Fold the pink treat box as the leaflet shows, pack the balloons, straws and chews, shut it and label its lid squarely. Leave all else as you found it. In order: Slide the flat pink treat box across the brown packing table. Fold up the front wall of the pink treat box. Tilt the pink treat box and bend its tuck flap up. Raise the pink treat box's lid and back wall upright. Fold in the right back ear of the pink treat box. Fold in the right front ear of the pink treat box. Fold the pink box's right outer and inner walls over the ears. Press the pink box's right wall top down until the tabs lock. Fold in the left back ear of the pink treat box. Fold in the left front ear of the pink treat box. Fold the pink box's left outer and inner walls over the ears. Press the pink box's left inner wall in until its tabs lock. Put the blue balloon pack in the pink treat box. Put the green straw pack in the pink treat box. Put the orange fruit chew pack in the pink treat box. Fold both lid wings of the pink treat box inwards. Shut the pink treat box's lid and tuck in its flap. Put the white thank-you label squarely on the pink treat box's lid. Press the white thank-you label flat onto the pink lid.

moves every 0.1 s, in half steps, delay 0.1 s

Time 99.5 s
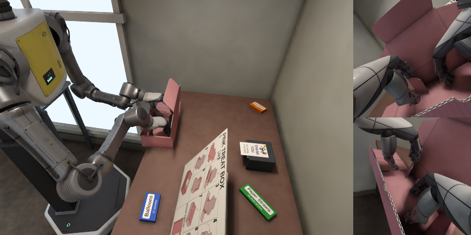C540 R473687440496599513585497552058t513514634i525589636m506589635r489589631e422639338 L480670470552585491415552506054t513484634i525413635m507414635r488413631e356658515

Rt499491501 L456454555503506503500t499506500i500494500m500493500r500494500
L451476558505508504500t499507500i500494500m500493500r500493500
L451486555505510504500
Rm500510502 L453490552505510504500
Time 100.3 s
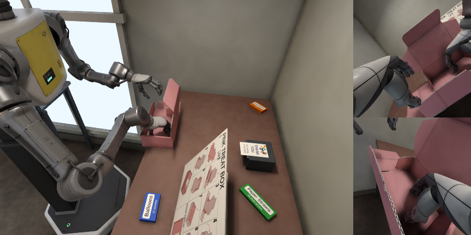C540 R473687440495599512585498552058t513514634i525589636m506589635r489589631e422638338 L463661490547587489414548518069t512492634i525407635m507406635r488406631e342646541

Rt498489500 L515566497
L522552495e511514481
L536522494500502500500
L549498492500504500500
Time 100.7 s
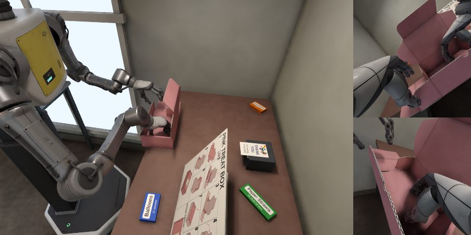C540 R473687440495599512585498552058t513514634i525589636m506589635r489589631e423638338 L466673490547588489414548519069t512492634i525407635m507406635r488406631e344648538

Rt498488499 L553492484500506500500
Rm500511502 L549496476502508501500
L544496467501510498500
Rt498491500m500507502 L535496459501510498500t500497500
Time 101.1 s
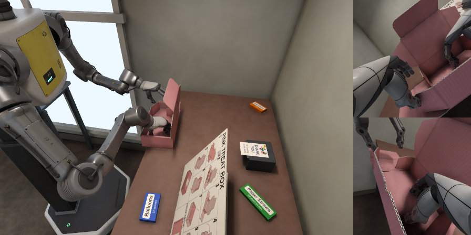C540 R473687440495599512585497552059t513513633i525589636m506588635r489589631e422639338 L476672487546588488415548523071t511494634i525407635m507406635r488406631e357648539

Rt499501501i500498500m500501501 L524496453500508500500
Rt500502501m500500501 L516498448500508503500
Rt500503500i500498499m500499500 L508500444501508508500t501497500
Rt500502500i500499500m500499500 L501502443504508514500
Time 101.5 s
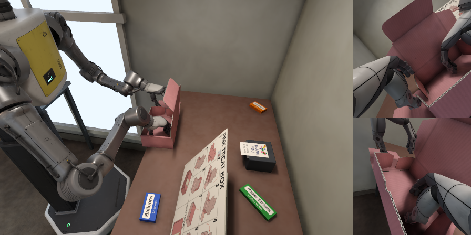C540 R473687440495599512585498552058t513514634i525587636m507588635r489589631e422639338 L481671477545588485416547528070t511493634i525407635m507406635r488406631e365649537

L491504445507508519500t501497500
Rt500501501i500501500m500499501 L480506449509508521500
L472508455509506521500
Rt500500501 L472506465506502518500
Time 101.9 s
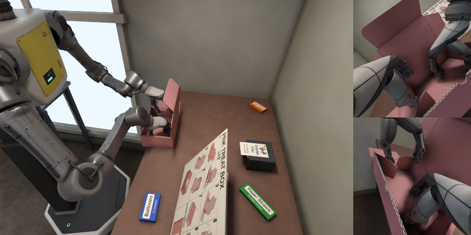C540 R473688440495599512585498552058t513514633i525587635m507589634r489589631e423638338 L478673466532594488413534535067t512490634i525407635m507406635r488405631e374649536

hold
L495500493502500504500t500501500
Lt500502500
L502486504
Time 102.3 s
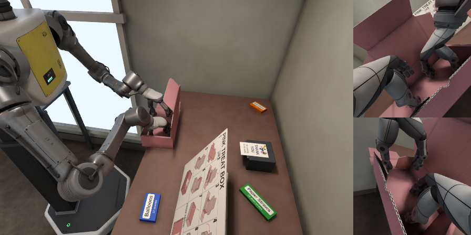C540 R473688440494599512585498552058t513514633i525587635m507589634r489589631e423638338 L475673463526596490411528536066t512489634i525407635m507406635r488405631e376649535

Ri500501500 L504456514498500499500t500503500e519482524
L501436527498498496500t499504500i500498500m500498500r500499500
L491440542498492493500t499505500i500497500m500497500r500498500
Rm500500501 L479460556496484489500m500498500
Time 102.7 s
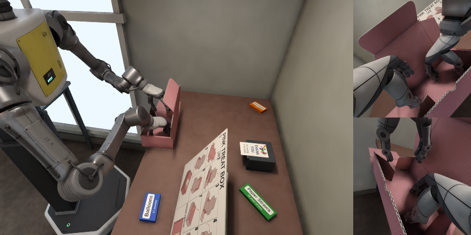C540 R473688440494599512585498552058t513514634i525588635m507589634r489589631e423639338 L475664467527596489411530535071t511493634i525406635m507405635r488405631e377646541

L466482565496476483500t500501500
L458496572496472481500
L456502573495472478500
Rt500499500 L465504560497476482500
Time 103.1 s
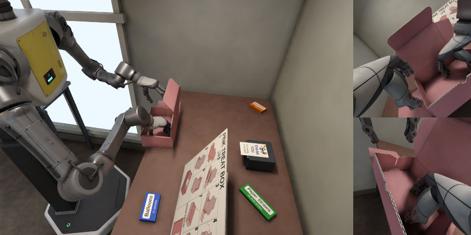C540 R473688440494599512585499552058t513515634i525588635m507589634r489589631e423638338 L468660481540591492411541519074t511495634i525404635m507404635r488404631e355648540

L481504531
hold
L500502500500498500500
R495530496 L500502500
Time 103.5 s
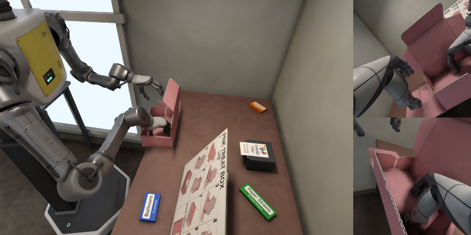C540 R473688440495599512585498552058t513514633i525588635m507589634r489589631e422639338 L465660487546589494412546512074t511495634i525404635m507404635r488404631e348649537

hold
R494530495
hold
L501500498
L503500497
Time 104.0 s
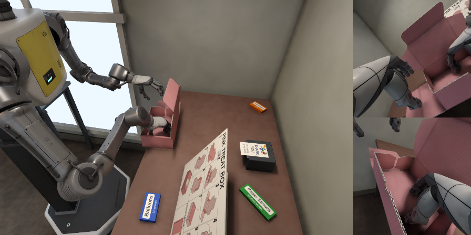C540 R473688440495599512585498552058t513514633i525588635m507589634r489589631e423639338 L465661487546589494412547511074t511495634i525404635m507404635r488404631e348649537

hold
hold
hold
L504530532500492497500
L510562563501482496500e454506477
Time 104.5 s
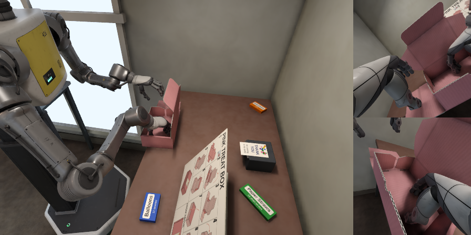C540 R473688440495599512585498552058t513514633i525588635m507589634r489589631e423639338 L466661487547588494412547511074t511495634i525404635m507404635r488404631e346650536

L511580580500478494500
L512582578500476494500
L511588570500478494500
L516590553501482496500
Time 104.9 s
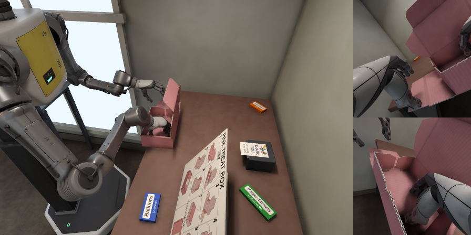C540 R473688440495599512585498552058t513514633i525588635m507589634r489589631e422638338 L468677503550587501413550497074t511495634i525404635m507404635r488404631e338653526

L528570529503488497500
L542542509501492498500
L554516498
L554496498501496498500
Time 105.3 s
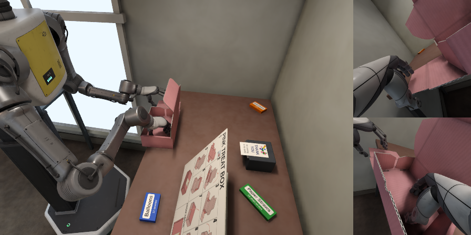C540 R473688440495599512585498552058t513514633i525588635m507589634r489589631e423639338 L475689509551586505415552491074t511495634i525404635m507404635r488404631e343657516

L537470503502490494500e533508483
L516442509501482490500t500498500
L498426509501482490500
L490420502501488493500t500497500
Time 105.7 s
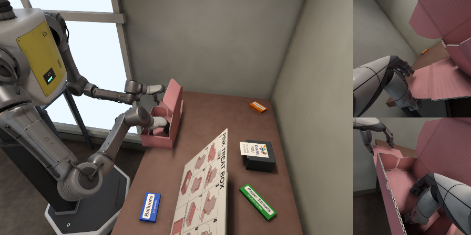C540 R473688440495599512586498552057t513515633i525588635m506589634r489589631e422639338 L481682510554583510418555484076t511496634i525404635m507404635r488404631e347659511

L485420487501494496500
L482424472501498498500t501497500
L481430458500502503500
L483436446500506506500t500497501
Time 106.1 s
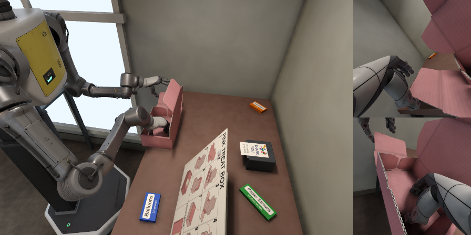C540 R473688440495599512586498552057t513515633i525588635m506589634r489589631e422639338 L478666507556582513420557481074t511495634i525404635m507404635r488404631e347659512

L488444437499508507500e525500511
L490454431498510509500
L492464425498512509500
L494476427498512509500
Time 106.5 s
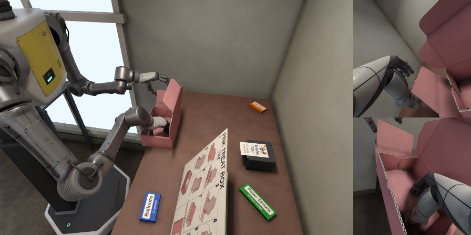C540 R473688440495599512586498552057t513515633i525588635m506589634r489589631e422638338 L475655494553585509417553486074t511494634i525404635m507404635r488404631e352659512

L497506448498514512500
L499534473498518514500
L500536479499522520500t500499499
L498524472499528523500
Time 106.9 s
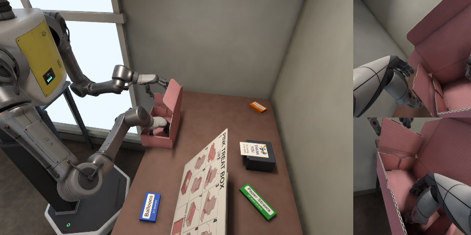C540 R473688440495599512586498552057t513515633i525588635m506589634r489589631e422638338 L474658484545589503411546495072t511492635i525404635m507404635r488404631e357658515

L495510462501530524500
L493504462502530525500t500501500
L493504468503530524500t500501500e561476555
L492508475505532525500t500501500e560472556
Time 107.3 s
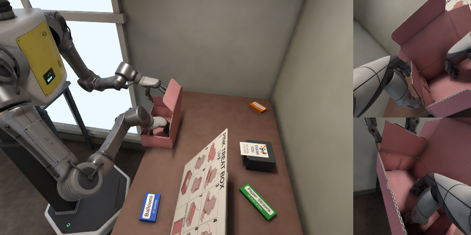C540 R473688440495599512586498552057t513515633i525588635m506589634r489589631e422639338 L473661477529596496406530515073t512493634i524403635m507404635r488404631e367654526

L493512484505532525500t500501500
L494514485506532526500i502503501
L499518486509532523500i502504501
L505520488509534521500
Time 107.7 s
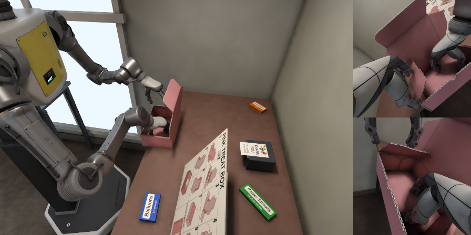C540 R473688440495599512586498552057t513515633i525588635m506589634r489589631e422639338 L471663473512599496408512537074t511494634i524402635m507404635r488404631e379648535

L505522491509534521500i501504500
L505522494509534521500
L506520500507534516500
L508516506505536512500
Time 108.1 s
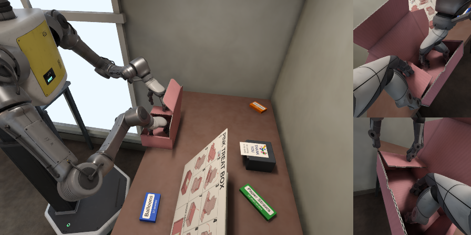C540 R473688440495599512586498552057t513515633i525588635m506589634r489589631e422639338 L471668472497600502419497558072t511494634i525405635m507404635r488404631e390641541

L508516509502538513500i500499500
L509516508502536513500i499498500
L513520500504530517500
L514522493504522519500
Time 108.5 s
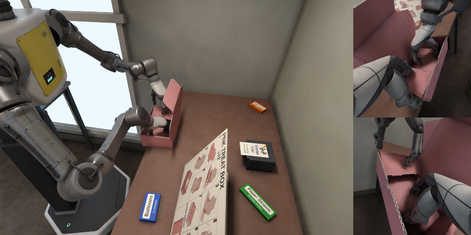C540 R473688440495599512586498552057t513515633i525588635m506589634r489589631e422639338 L472671474490599506437489577073t511494634i525405636m507404635r488405631e399634545

L511520493504514514500r500498501
hold
hold
L499502502
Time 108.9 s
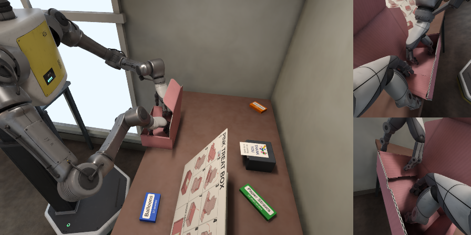C540 R473688440495599512586498552057t513515633i525588635m506589634r489589631e422639338 L474673473484598509445484582073t511494634i525404636m507404635r489403631e403632544

L500504500500500503500t500497500i500501500m500502500r499501500
L504510501500508503500t501494500i500505500m500505500r499505500
L510516501502518504500t501491500i500508500m500508500r499509500
L513520500503524505500t502490500i500510500m500510500r500511500
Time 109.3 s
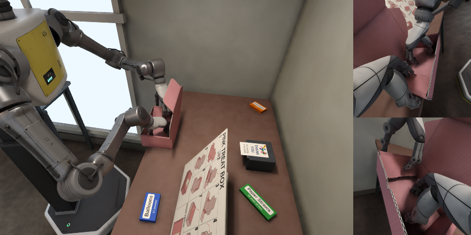C540 R473688440495599512586498552057t513515633i525588635m506589634r489589631e422639338 L474674473484598509449483584066t512490634i525408636m507407635r489404631e405631544

L513522500503524505500t502490500i500510500m500511500r500512500
L513522500502524504500t500497500i500502500m500501500r500508500
L514520502502524504500t500495500i500502500m500499500r499501500
L516518503502526501500t500496500r499501500
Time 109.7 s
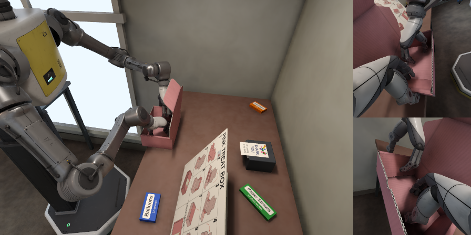C540 R473688440495599512586498552057t513515633i525588635m506589634r489589631e422639338 L477678473483598514466481592049t513481634i525416636m507416635r489415631e411628542

L517520501498526499500t500494499i500504499m500503499
L518520500495528496500t500495499i500504499m500504499r500501500
L516516500494522495500t500496500i500504500m500504500
L510508501497512495500t500497500m500503500
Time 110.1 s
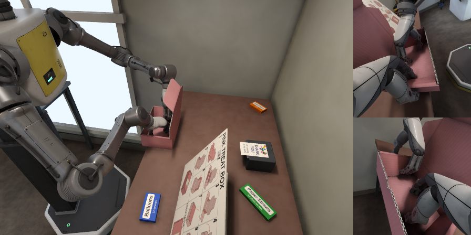C540 R473688440495599512586498552057t513515633i525588635m506589634r489589631e422639338 L480682474487598515484483597039t514475633i525420635m507418634r489414631e415626540

Lt500498500i500502500
Lt499498500
L500500500500500500500t499499500
L501502498500502500500t499499500
L503502500498504499500t499498499
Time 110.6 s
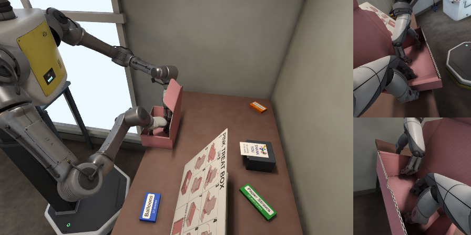C540 R473688440495599512586498552057t513515633i525588635m506589634r489589631e422639338 L481683474490598514487485598036t515473634i525423635m507418635r489414631e415626540

L503502500t499499499
L503502500498504499500t500497499i500501500m500502500r500501500
L503502500t500496500m500503500
L504504501500504500500t500495500i500502500
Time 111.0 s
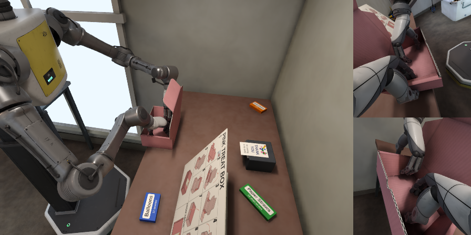C540 R473688440495599512586498552057t513515633i525588635m506589634r489589631e422639338 L482683474491599513490486599035t515473633i524423635m507419635r489415631e415626540

L504504501500504500500t500492499i500504500m499505500r500501500
L503504500498504499500t500491498i500506499m499506499
L503504500498504499500t500490498i500506499m499507499r500502500
Lt500489497i500505499m500506499
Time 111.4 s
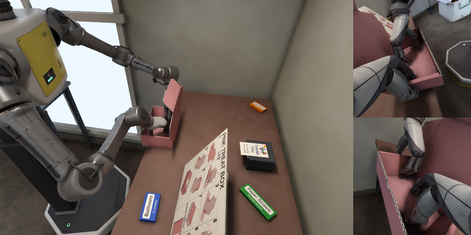C540 R473688440495599512586498552057t513515633i525588635m506589634r489589631e422639338 L482684474492599513493487599028t515470633i525428634m506422635r489416631e416626540

L503502497498504499500t500488497i499504499m500506499r500502500
L503502497498504499500t500486497i499504499m500506499r500502500
L503502500497506497500t500485496i499505499r500502500
L502502501495508496500t500484496i500506499m500506499r500502500
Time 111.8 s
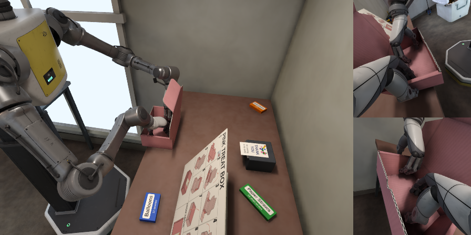C540 R473688440495599512586498552057t513515633i525588635m506589634r489589631e422639338 L483684474493599512496488599025t516468633i524430634m507425635r489418631e416626540

L502502501495508496500t500483495i500507499m500507498r500503500
L500502500494508498500t500482494i499508498m500508498
L500504500494508498500t500481494i499509498r500503500
L502504501494508498500t500480493i499510497r500503500
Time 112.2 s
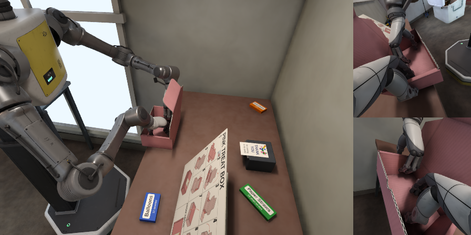C540 R473688440495599512586498552057t513515633i525588635m506589634r489589631e422639338 L483684475496600509501492600021t516466633i524431635m507426635r489422631e415626541

L502504501494508498500t500479493i499511497m499508498r500503500
L500504503495510496500t500478492i499512496r500503500
L500502503495510496500t500478492i499512496m500508497r500503499
L500502500494508498500t500478492i499512496m500508497r500503499
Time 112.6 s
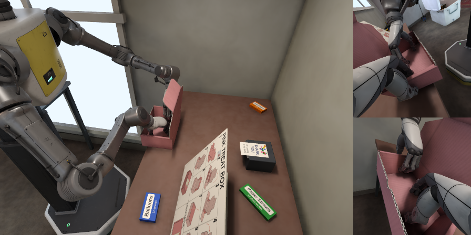C540 R473688440495599512586498552057t513515633i525588635m506589634r489589631e422639338 L483684475499600505507495600015t516463632i524433634m506430635r489425631e415625542

L501502498491506498500t500478492i499512496r500503500
L500500497488506498500t499478492
L500498500487504500500t499479492i499511497m500505499r500502500
L500496500485502503500t499479491i499512496r500503500
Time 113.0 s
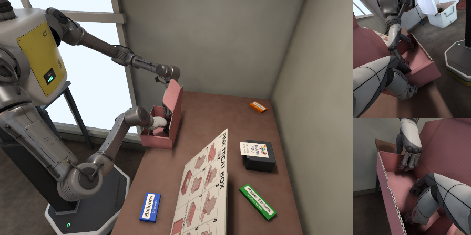C540 R473688440495599512586498552058t513515633i525588635m506589634r489589631e422639338 L483684476500600499511501599008t517459632i524436633m506434633r489429631e414626542

L501496498485500503500t499479491i498513495m500506498
L500494497485500503500t498479491i498513495m500506498r500502500
L500492497485500503500t498479491m500506498r500503500
L501492498483500501500t498479491i499511496
